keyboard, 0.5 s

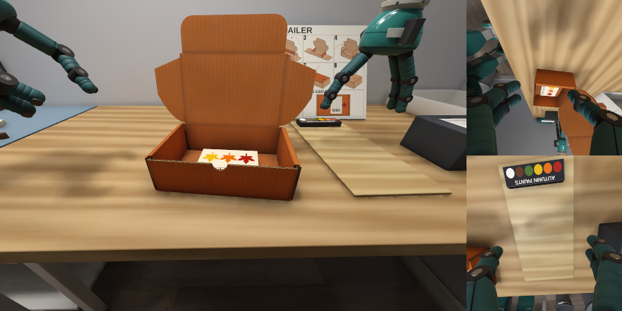R 268 93 355, -2 100 1, 100 2 -2, 126, tips 0 -74 145, 12 73 147, -12 73 147. L -229 44 234, 57 82 -1, 2 1 100, 72, tips 0 45 146, 12 -44 147, -12 -44 146. Base. Head 0 32. Camera 997, 0 53 85, 100 0 0

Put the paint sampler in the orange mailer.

R> a11 f24 w94
